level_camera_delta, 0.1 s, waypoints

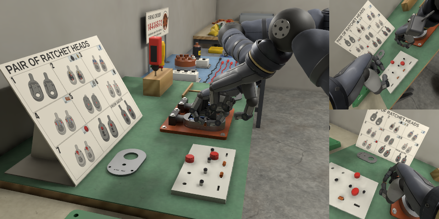R 105 359 790, -25 93 -27, -94 -18 28, 0, tips 18 35 106, 19 54 108, 6 44 67, -10 41 60, -21 40 55. L 139 270 628, 1 100 0, 80 0 -60, 5, tips 17 -33 107, 18 -61 108, 6 -44 74, -10 -41 66, -22 -39 59. Base. Camera 422, 0 37 93, 100 0 0

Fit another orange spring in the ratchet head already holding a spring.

R487503578497500493500t500503498i500499499m500500501r500499500l500500500 L500501500500500500501t501501500i500500500m500500499r500500499l500500500 B500500500
